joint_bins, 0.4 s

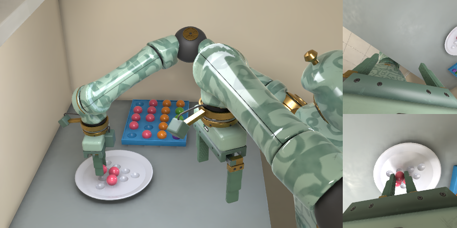R joints -26 122 29 89 139 -86 65, 550 -453 51, -1 -1 -100, -42 -91 1, 24. L joints 149 1 -86 83 -92 121 -135, 407 -66 282, 0 0 -100, 0 -100 0, 110. Torso joints 152. Base. Camera 704 502 813, -30 -79 -53, -93 36 -1

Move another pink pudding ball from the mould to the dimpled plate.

121 127 128 129 122 137 124 84 128 128 128 128 128 128 128 255 128 128 128 128
